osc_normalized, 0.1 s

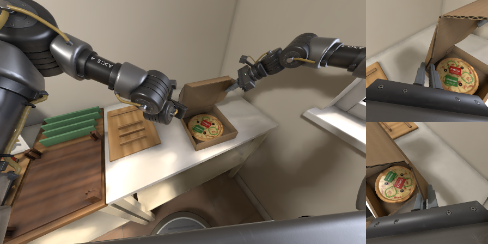R 662 -283 184, 34 57 -75, 94 -21 27, 5. L 574 -27 170, 79 -33 -53, -50 -83 -23, 10. Base. Head -5 47. Camera 131 -5 524, 68 -6 -73, -9 -100 0

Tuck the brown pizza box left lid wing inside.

[-0.037, -0.001, -0.017, 0.060, -0.032, -0.135, 0.92, -0.025, -0.013, -0.013, 0.028, -0.040, -0.023, 0.68, 0.000, 0.000, 0.000, 0.000, 0.000]
